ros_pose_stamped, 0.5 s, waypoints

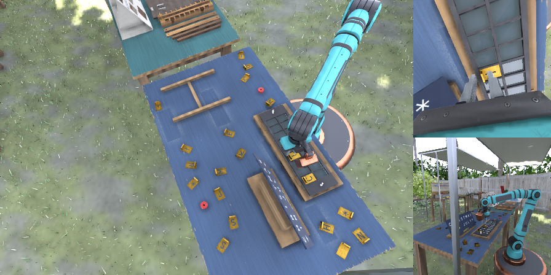R 415 131 914, 0 0 -100, -94 33 0, 24. Base. Camera 904 352 1918, -22 -44 -87, -80 60 -10
pose: {position: {x: 0.4146, y: 0.1307, z: 0.9143}, orientation: {x: -0.580, y: 0.815, z: -0.002, w: 0.001}}
gripper: {position: 0.0244}
base: {forward: 0.0000, left: 0.0000, turn_left: 0.000}

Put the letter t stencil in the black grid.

pose: {position: {x: 0.3605, y: 0.0087, z: 0.9443}, orientation: {x: -0.151, y: 0.989, z: -0.003, w: 0.000}}
